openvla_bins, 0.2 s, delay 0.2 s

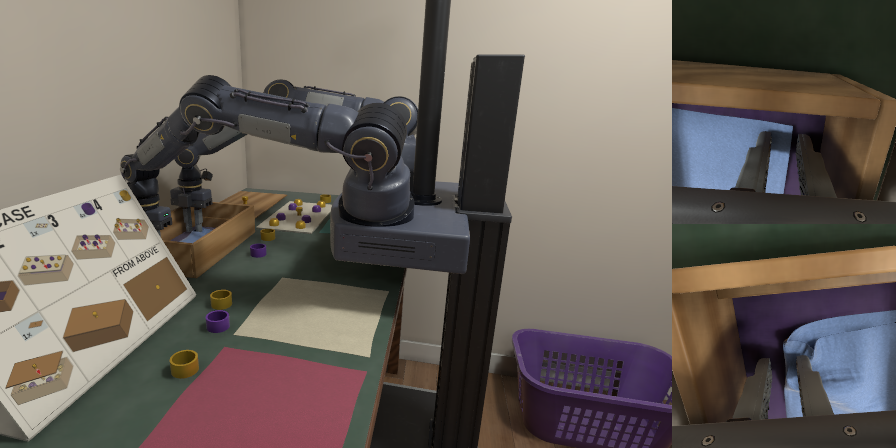R -430 12 1325, -2 95 32, 97 10 -22, 22. L -479 73 1137, -1 95 32, -97 -9 22, 22. Base. Camera 464, 2 -95 -32

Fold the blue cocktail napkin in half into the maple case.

128 113 123 128 128 128 51 128 113 124 128 128 128 51 128 128 128
